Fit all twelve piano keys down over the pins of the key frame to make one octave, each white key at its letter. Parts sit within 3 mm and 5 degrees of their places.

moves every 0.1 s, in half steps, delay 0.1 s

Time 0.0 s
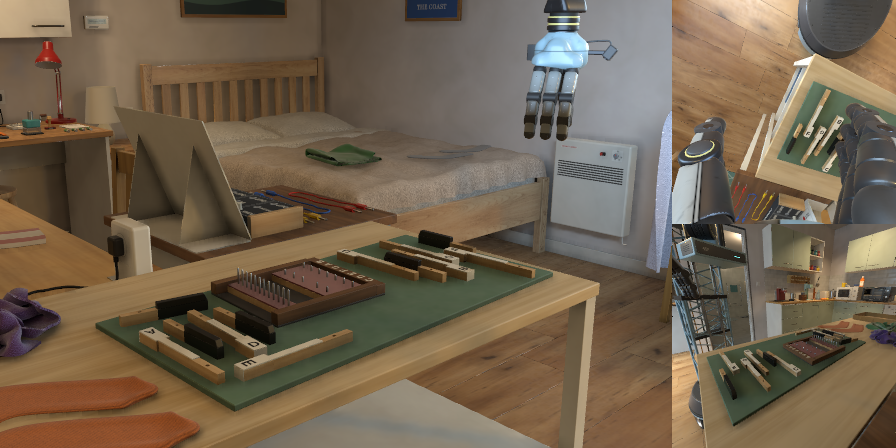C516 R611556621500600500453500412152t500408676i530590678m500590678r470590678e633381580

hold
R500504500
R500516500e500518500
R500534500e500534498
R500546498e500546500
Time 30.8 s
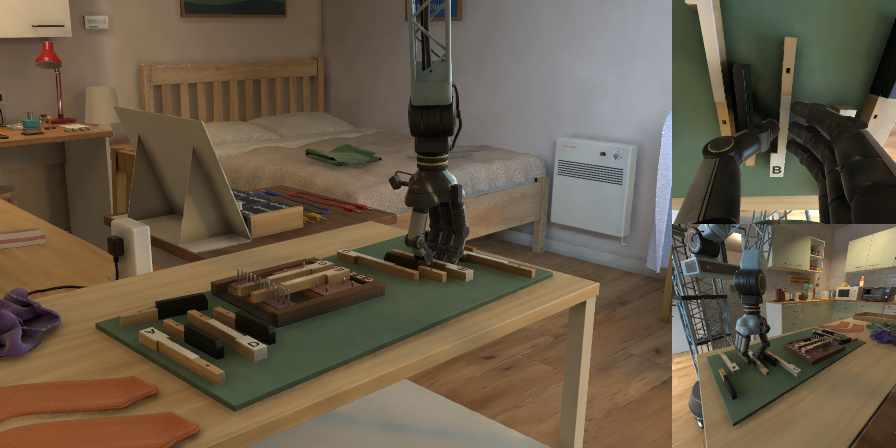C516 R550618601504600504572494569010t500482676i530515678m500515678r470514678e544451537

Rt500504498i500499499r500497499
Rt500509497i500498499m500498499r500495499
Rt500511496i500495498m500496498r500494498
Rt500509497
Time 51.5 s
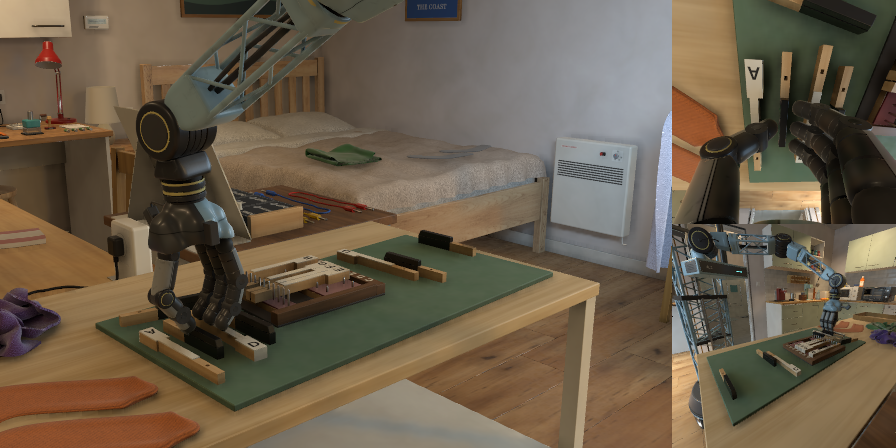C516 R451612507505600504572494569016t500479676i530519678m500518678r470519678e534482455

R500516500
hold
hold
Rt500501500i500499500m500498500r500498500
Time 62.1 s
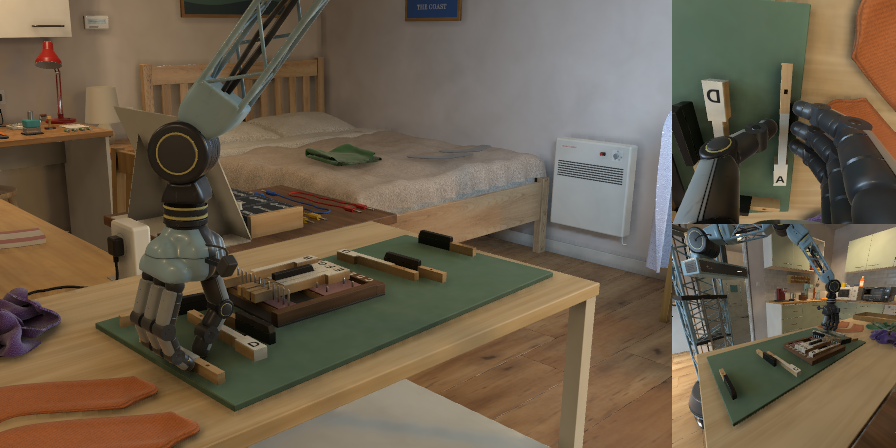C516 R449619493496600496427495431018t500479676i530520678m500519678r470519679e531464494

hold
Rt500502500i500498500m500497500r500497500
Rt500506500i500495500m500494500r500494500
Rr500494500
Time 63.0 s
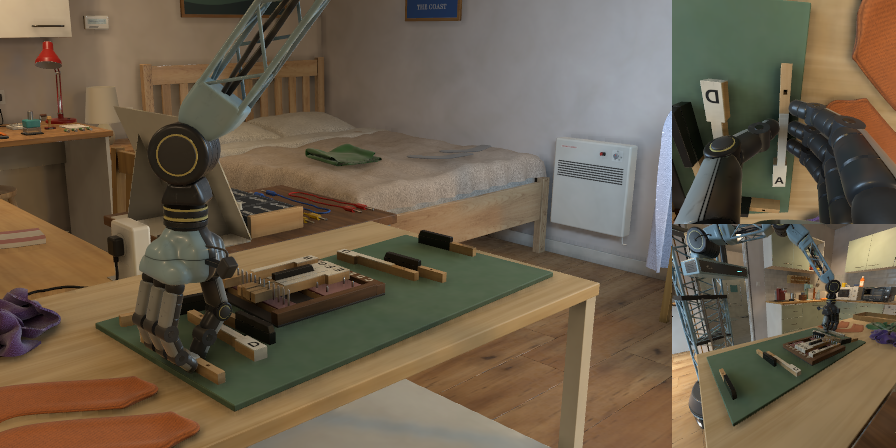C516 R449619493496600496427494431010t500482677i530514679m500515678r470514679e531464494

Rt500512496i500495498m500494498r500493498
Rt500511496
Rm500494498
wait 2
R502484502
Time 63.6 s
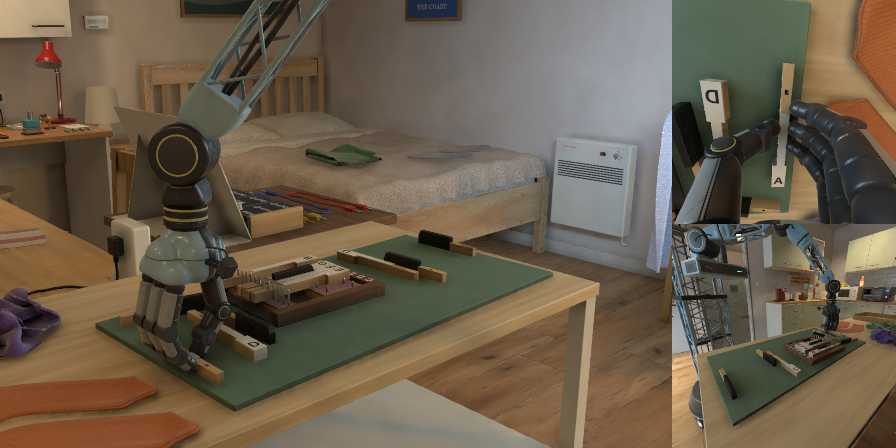C516 R449619493496600496427494431008t500483676i530515678m500514678r470513679e531465494

R502466502
R500446504498502500500
R504436510500506500500e510450498
R510442532500520498500e512450500
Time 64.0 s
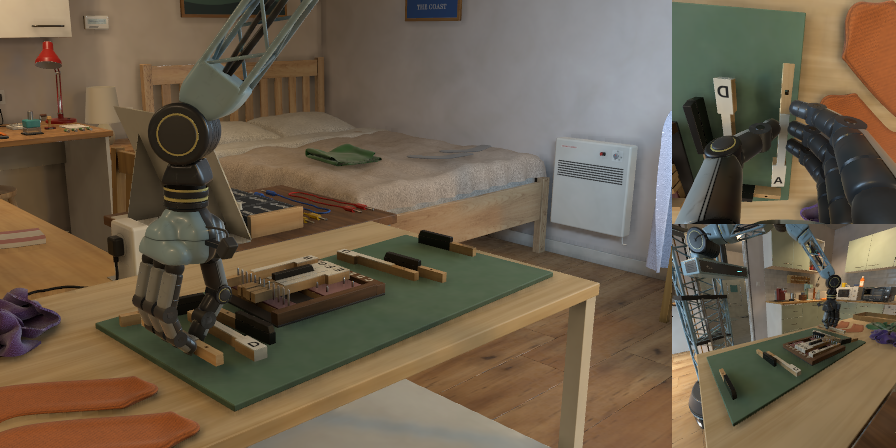C516 R449610494495600496427494432008t500483676i530515678m500514678r470513679e532459495

R518458556500536496500
R524478586500552494500
R530494606500564494500
R530498614500568494500
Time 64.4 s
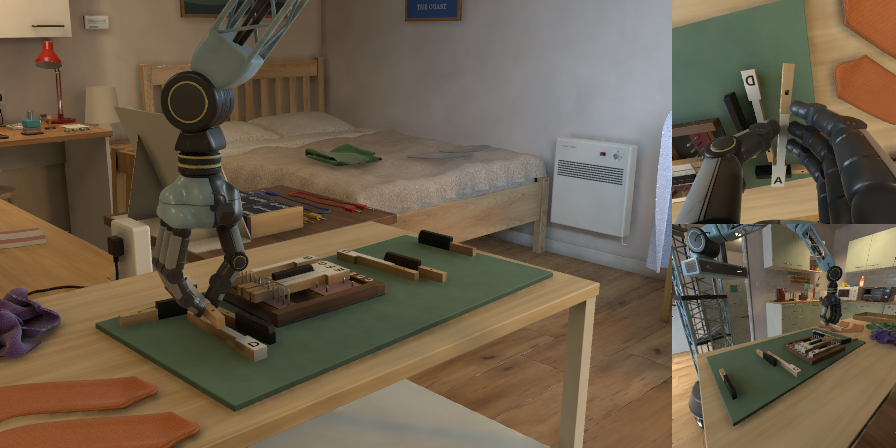C516 R455603512497600498407497464008t500483676i530515678m500514678r470513679e535449499

R532500616500570494500
R534500616498570494500
R534500616498570494500
R532500616498570494500
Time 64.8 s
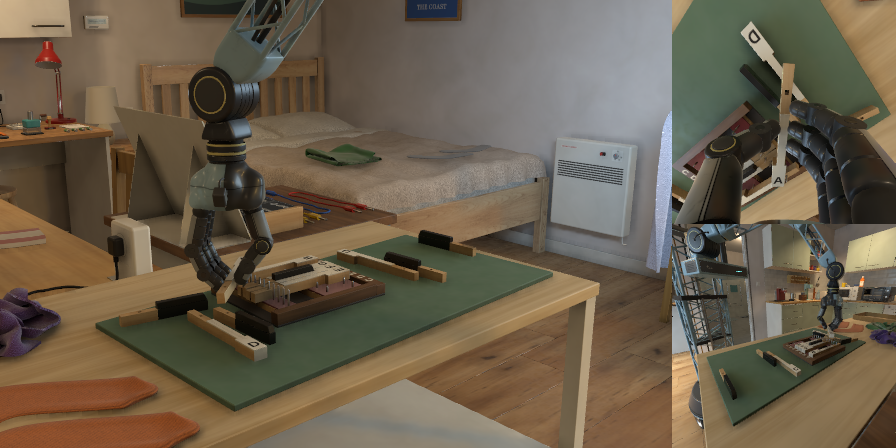C516 R461603534500600497401500510008t500483676i530515678m500514678r470513679e536449506

R532502614496570496500e506512546
R532506612496566496500
R530510604496562496500
R524514586498552498500
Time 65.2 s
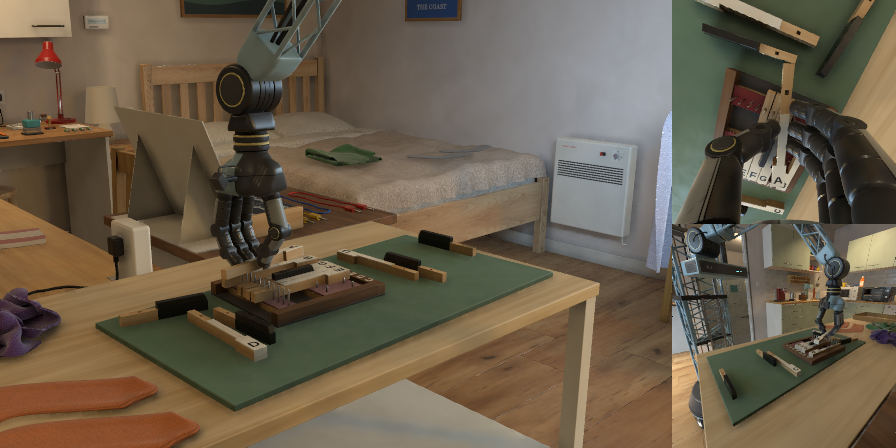C516 R469604561501600493422505563008t500483676i530515678m500514678r470513679e537453520

R520514564498538500500
R510508536498522500500
R506502518500512500500
R502500506
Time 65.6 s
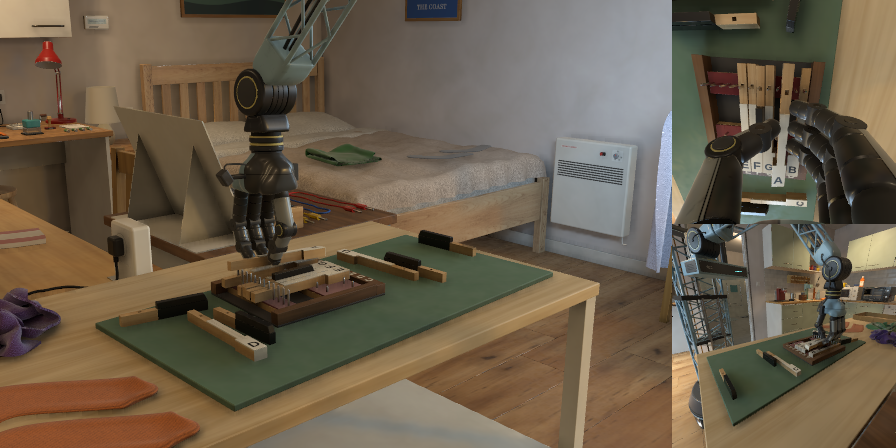C516 R472606570500600492437506577008t500483676i530515678m500514678r470513679e538456526

hold
hold
hold
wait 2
R500500500
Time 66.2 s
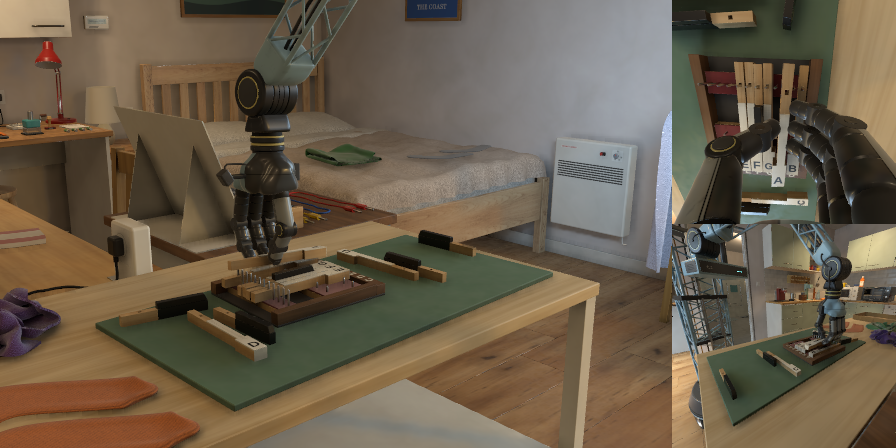C516 R472606570500600492437506577008t500483676i530515678m500514678r470513679e538456526

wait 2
R500502500500498500500i500494497
R500504500502496498500
R502508500502496498500
R500508498
R500506500500498500500
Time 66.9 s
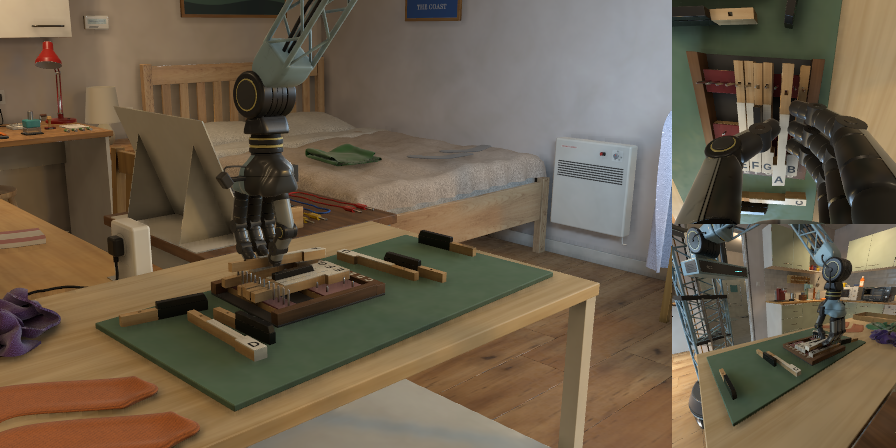C516 R472608570501600493435506576008t500483676i530515677m500514678r470514679e538458525

R500506502500496500500
R502508500502496504500
R504506498506498510500
R506502496510502516500
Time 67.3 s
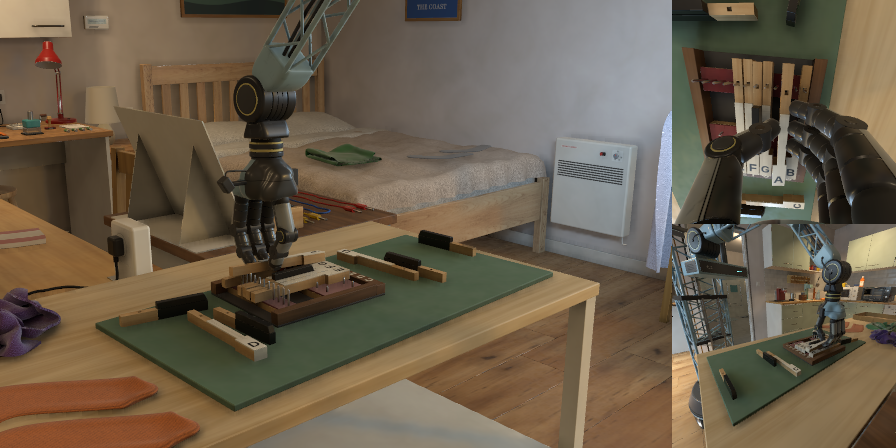C516 R472609570499600494433504574008t500483676i530515677m500514678r470513679e538457525

R504500494510504518500
R504502496508502512500t500505498i500497499m500497499r500497498
Rt500499500i500500501m500499500r500499500
Ri500501500m500501500r500501500
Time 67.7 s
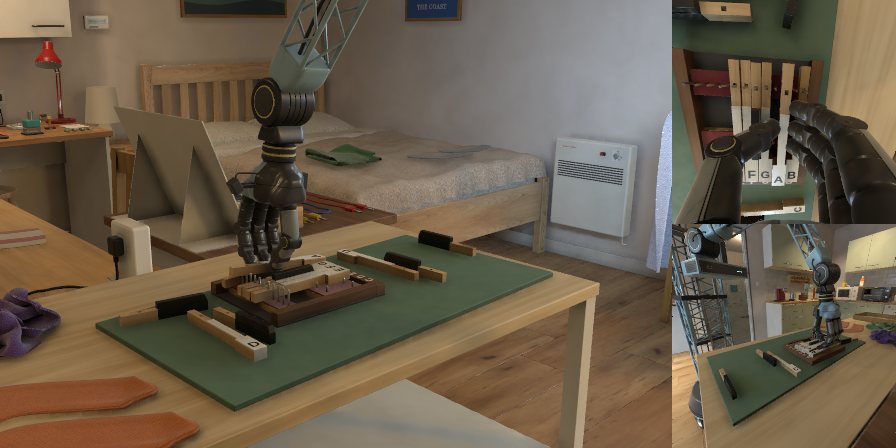C516 R473610570489599500435493575008t500483676i530515677m500514678r470514679e539452525

hold
Rt500500499i500501500m500501500r500501500
Rt500499500i500502500m500502500r500501500
Rt500496500i500505500m500504500r500504500
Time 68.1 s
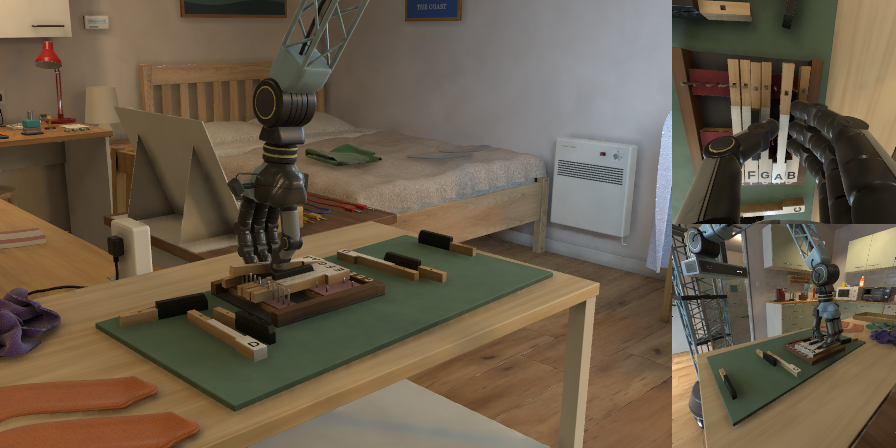C516 R473610570489599501435492575011t500481676i530516678m500516679r470515679e539451525

Rt500495500
Rt500497500i500502500r500504500
R502500500t500498500i500499500
Rt500499500i500498500
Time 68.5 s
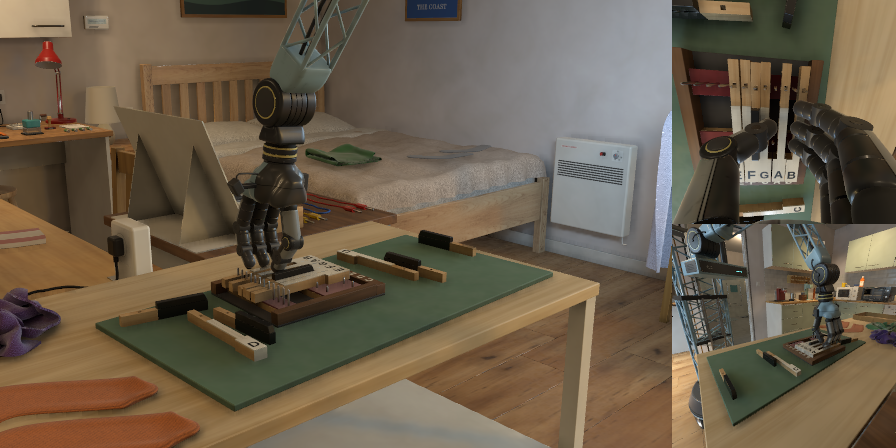C516 R473610570489599501435492575018t500478676i530520678m500519679r470520679e539451525

hold
Rt500499500
hold
hold
R500494500t500501500i500499500r500499500
